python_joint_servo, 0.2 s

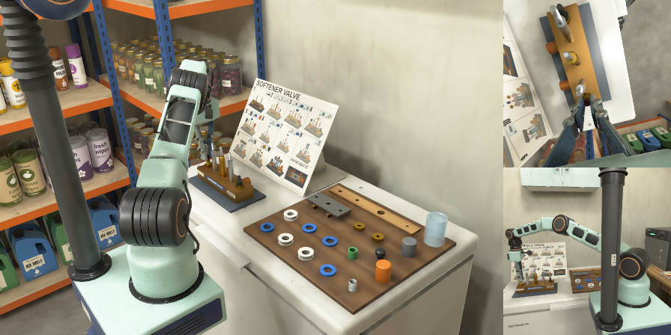R joints -46 63 18 42 -16 76 -32, 447 539 103, 0 0 -100, -100 0 0, 13. Torso joints 379. Base. Camera -235 -722 784, 50 73 -46, 81 -59 -7
arm.servo_j([-0.800, 1.107, 0.315, 0.739, -0.287, 1.330, -0.552])
arm.gripper.move(0.013)
torso.move(0.379)
base.move(0.000, 0.000, 0.000)

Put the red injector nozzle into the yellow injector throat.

arm.servo_j([-0.799, 1.111, 0.314, 0.749, -0.288, 1.315, -0.550])
arm.gripper.move(0.000)
